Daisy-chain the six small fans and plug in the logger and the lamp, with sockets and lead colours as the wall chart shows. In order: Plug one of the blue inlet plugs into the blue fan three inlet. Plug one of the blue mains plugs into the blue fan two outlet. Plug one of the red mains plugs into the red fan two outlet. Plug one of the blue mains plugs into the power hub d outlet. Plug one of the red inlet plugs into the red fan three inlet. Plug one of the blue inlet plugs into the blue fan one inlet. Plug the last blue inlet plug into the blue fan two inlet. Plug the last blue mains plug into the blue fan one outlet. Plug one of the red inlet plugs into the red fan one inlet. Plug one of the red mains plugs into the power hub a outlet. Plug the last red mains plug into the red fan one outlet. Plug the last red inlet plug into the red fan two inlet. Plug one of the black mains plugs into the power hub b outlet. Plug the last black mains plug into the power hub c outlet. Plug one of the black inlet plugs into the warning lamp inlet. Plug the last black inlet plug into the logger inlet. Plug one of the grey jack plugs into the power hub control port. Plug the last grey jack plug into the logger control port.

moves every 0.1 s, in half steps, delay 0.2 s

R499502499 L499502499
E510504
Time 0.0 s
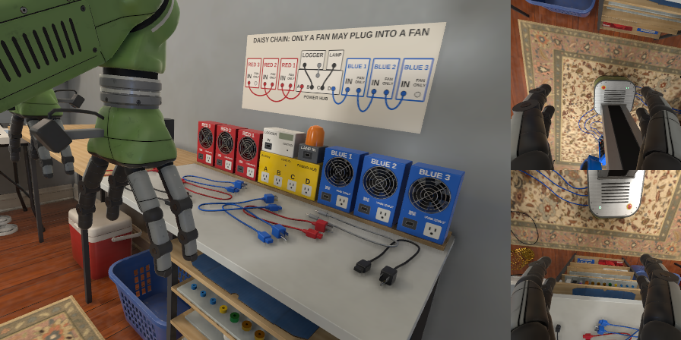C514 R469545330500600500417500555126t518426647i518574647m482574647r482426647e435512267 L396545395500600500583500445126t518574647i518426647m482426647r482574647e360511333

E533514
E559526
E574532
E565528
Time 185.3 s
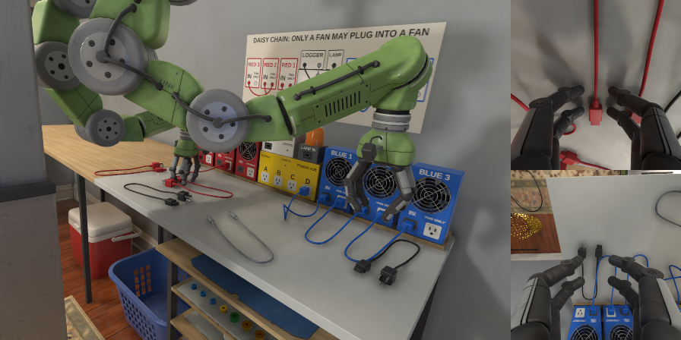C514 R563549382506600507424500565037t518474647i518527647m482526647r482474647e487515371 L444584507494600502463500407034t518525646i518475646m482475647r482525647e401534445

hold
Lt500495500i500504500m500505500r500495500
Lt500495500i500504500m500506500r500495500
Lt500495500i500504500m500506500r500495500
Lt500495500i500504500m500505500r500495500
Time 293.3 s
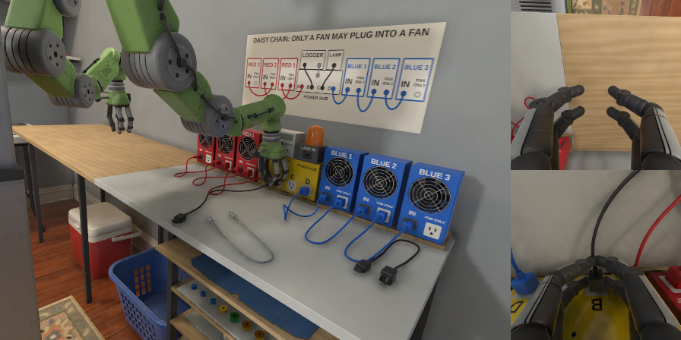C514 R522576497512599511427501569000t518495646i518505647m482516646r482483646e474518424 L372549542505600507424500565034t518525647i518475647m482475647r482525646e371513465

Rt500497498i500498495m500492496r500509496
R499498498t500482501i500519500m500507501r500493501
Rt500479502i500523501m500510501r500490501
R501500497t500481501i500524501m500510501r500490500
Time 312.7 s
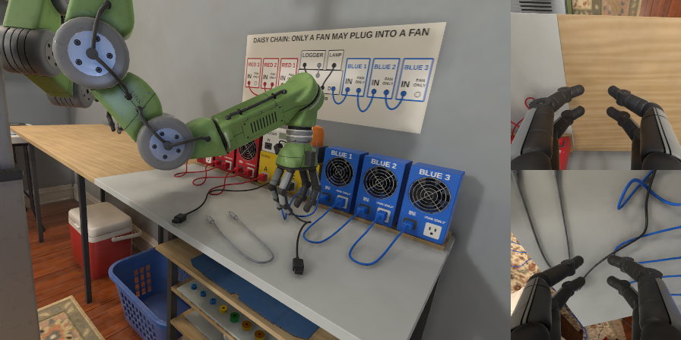C514 R529564407503600494593500537034t518475647i518525647m482525647r482475647e460529385 L372549542505600507424500565034t518525647i518475647m482475647r482525646e371513465

R507536416498552501500
R503546444498536501500
R502544473500518500500
R501534490499506498500
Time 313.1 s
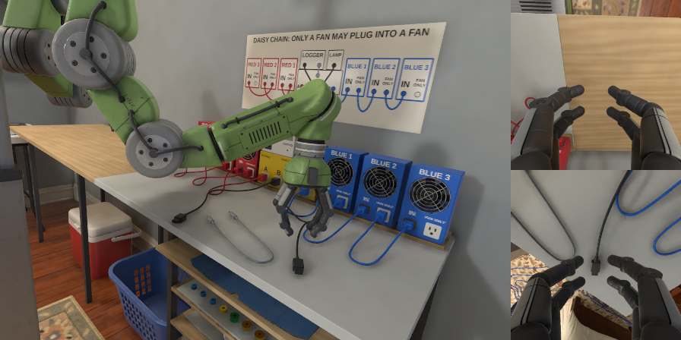C514 R531570390499600494600501499034t518475647i518525647m482525647r482475647e459532382 L372548542505600507424500565034t518525647i518475647m482475647r482525646e371513465

R499520498
R498510501
hold
R499504498
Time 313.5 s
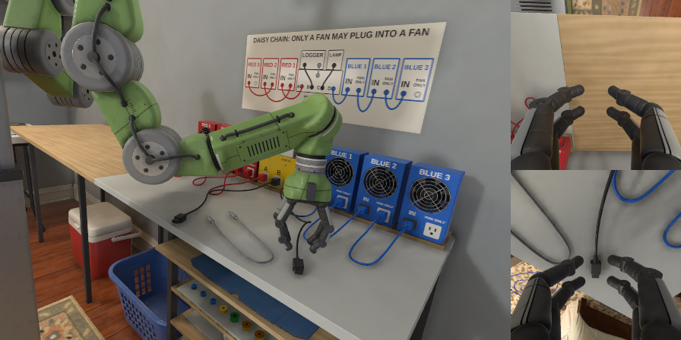C514 R531574389500600493600500496034t518475647i518525647m482525647r482475647e458534382 L372548542505600507424500565034t518525647i518475647m482475647r482525646e371513465

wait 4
R497504499
Re497472499
hold
Re498470501
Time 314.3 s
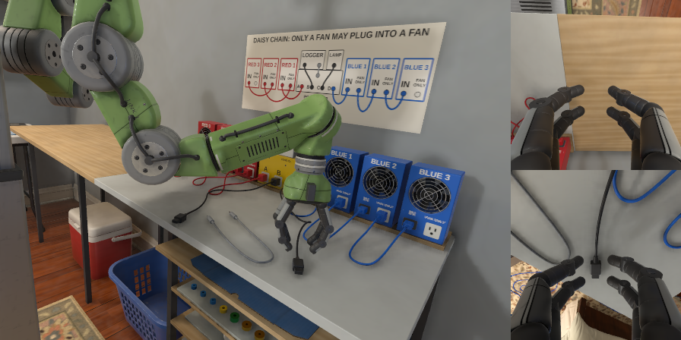C514 R531574389500600493600500496034t518475647i518525647m482525647r482475647e457534382 L372548542505600507424500565034t518525647i518475647m482475647r482525646e371513465

hold
R500504500
R501512502500502500500
R500522504500504500500
R500534504500506500500
R500542504500508500500
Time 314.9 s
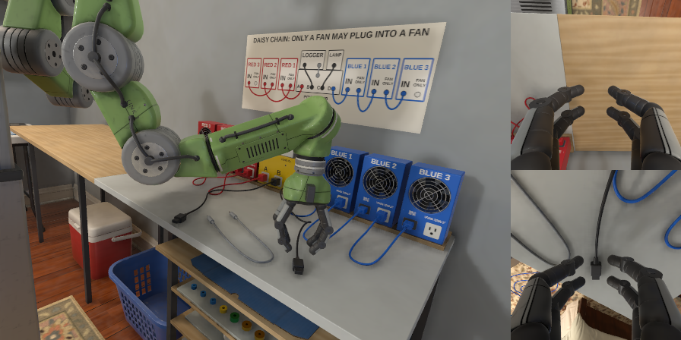C514 R531576389499600493600500495034t518475647i518525647m482525647r482475647e458535382 L372548542505600507424500565034t518525647i518475647m482475647r482525646e371513465

R499538503
R499528498
R499516498
R499510498
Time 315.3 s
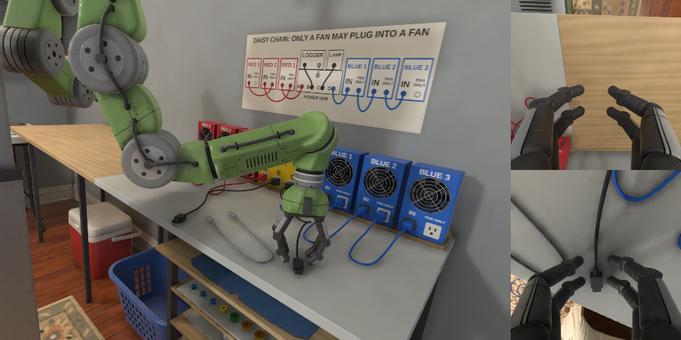C514 R531583390499600493600501491034t518475647i518525647m482525647r482475647e457536382 L372548542505600507424500565034t518525647i518475647m482475647r482525646e371513465

hold
hold
hold
Rt500505500i500495500m500495500r500505500
hold
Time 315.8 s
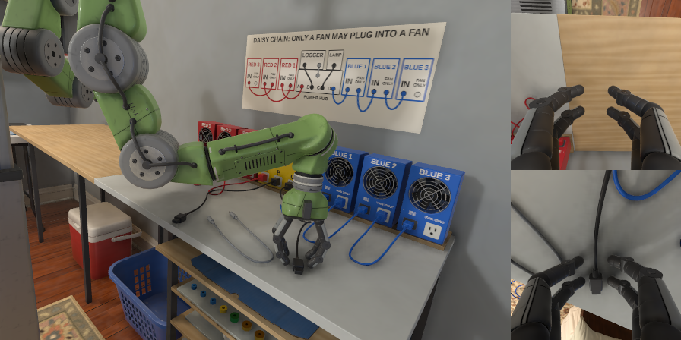C514 R531584390499600493600500492034t518475647i518525646m482525647r482475647e457536382 L372549542505600507424500565034t518525647i518475647m482475647r482525646e371513465

Rt500505500m500495500r500505500
Rt500505500i500495500m500495500r500505500
Rt500505500i500496500m500495500r500505500
Rt500505500i500496500m500495500r500505500
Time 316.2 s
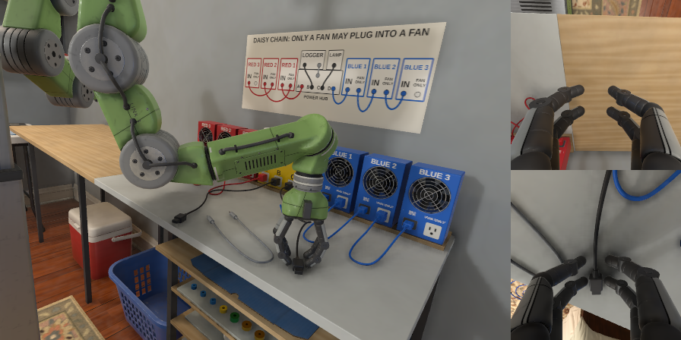C514 R531584390499600494600500492025t518480647i518520646m482520647r482480647e457536382 L372549542505600507424500565034t518525647i518475647m482475647r482525646e371513465

Rt500505500i500496500m500499500r500502500
Rt500505500i500496500r500500499
Rt500505500i500496500
Rt500505500i500496500
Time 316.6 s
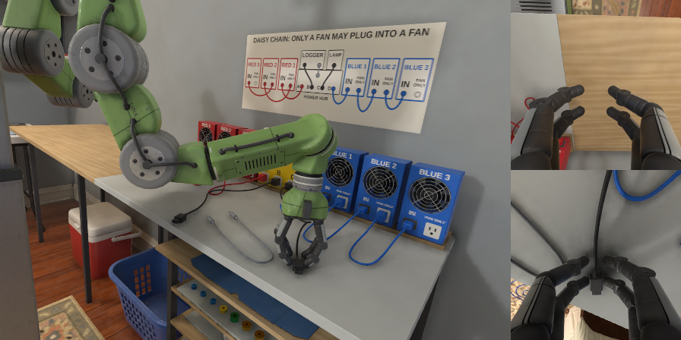C514 R531584390499600494600500492015t518485647i518516646m482518647r482482647e457536382 L372549542505600507424500565034t518525647i518475647m482475647r482525646e371513465

Rt500505500i500496500
Rt500505500i500496500
Rt500505500i500496500
Rt500505500i500496500r500500501
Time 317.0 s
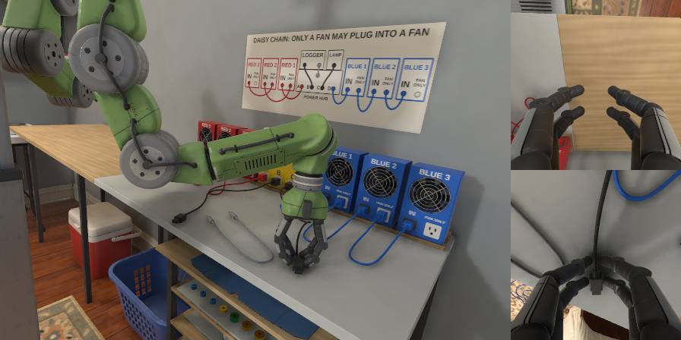C514 R531584390499600494600500492005t518490647i518511646m482518647r482481646e457536382 L372549542505600507424500565034t518525647i518475647m482475647r482525646e371513465

Rt500505500i500495500
Rt500506500i500494500
Rt500505499r500500499
Rt500513493i500482491m500482493r500518493
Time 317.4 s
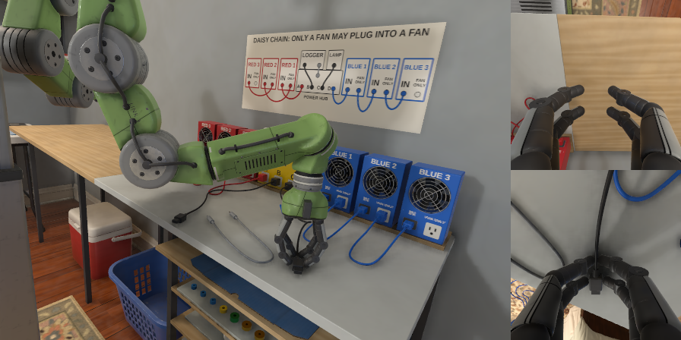C514 R531583390499600494600500492002t518492648i518510648m482518647r482481647e457536382 L371549542506600507424500565034t518525647i518475647m482475647r482525646e371513465

Rt500525485i500467479m500467483r500534483
Rt500533478i500457468m500457473r500543474
R499502498i500458469
R499492498
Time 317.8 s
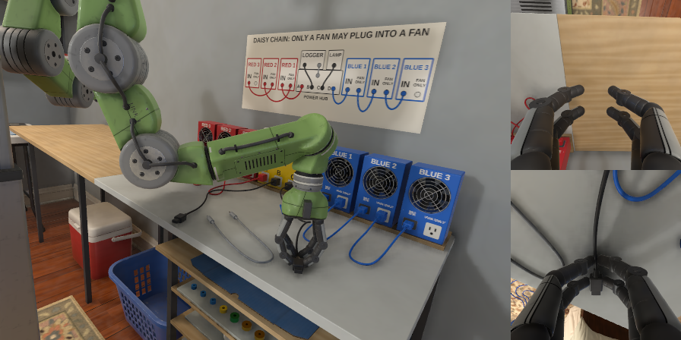C514 R531583390499600494600500492000t518493647i518509647m482516646r482485646e457536382 L372549542505600507424500565034t518525647i518475647m482475647r482525646e371513465

R499474498500496500500i500458470r500540475
R499454498500490500500
R498432504500478500500
R498416515500460500500
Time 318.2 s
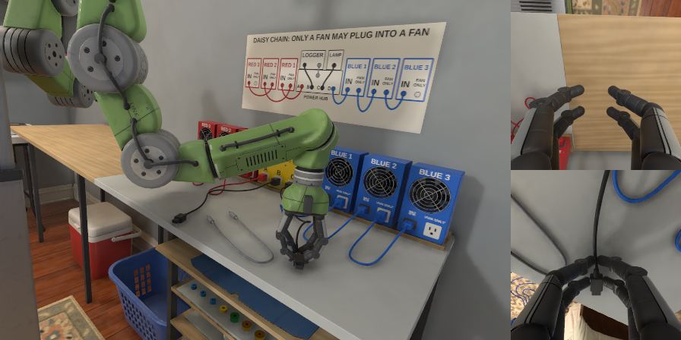C514 R531578390500600493600500495000t518493647i518509647m482516646r482485646e457535382 L372548542505600507424500565034t518525647i518475647m482475647r482525646e371513465

R502412534500446500500
R505418555500436500500
R504434572501430502500
R498452581501428502500
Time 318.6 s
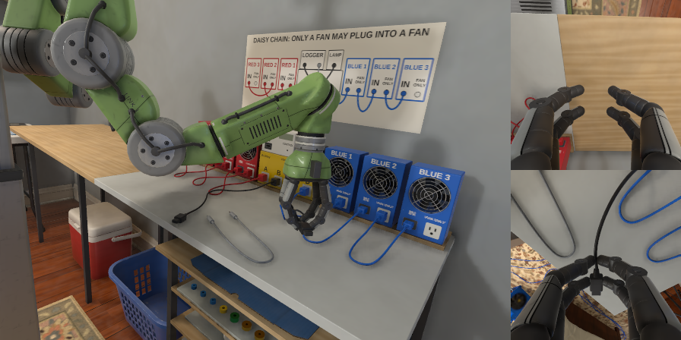C514 R531560397503600494596499529000t518493647i518509647m482516646r482485646e460528384 L372548542505600507424500565034t518525647i518475647m482475647r482525646e371513465

R490468581501428502500
R487476578501428502500
R488478573503428501500
R490478572503428501500
